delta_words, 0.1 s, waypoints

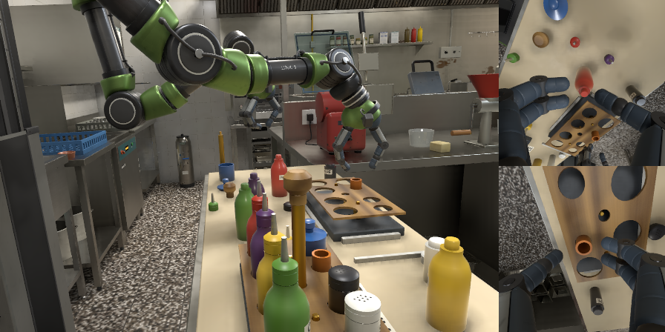R 257 204 837, -2 100 1, -100 -2 1, 48, tips 0 -33 145, 12 32 146, -12 32 146. L 32 131 1022, 0 100 0, 80 0 60, 28, tips 0 23 129, 12 -22 131, -12 -22 131. Base. Camera 1238, -1 23 97, 100 5 0

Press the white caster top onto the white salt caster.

R right 2 up 10 near 24 cw 29 tipright 1 close 1t500500500i500500500m500500500 L right 1 near 1t500500500i500500500m500501500 B500500500
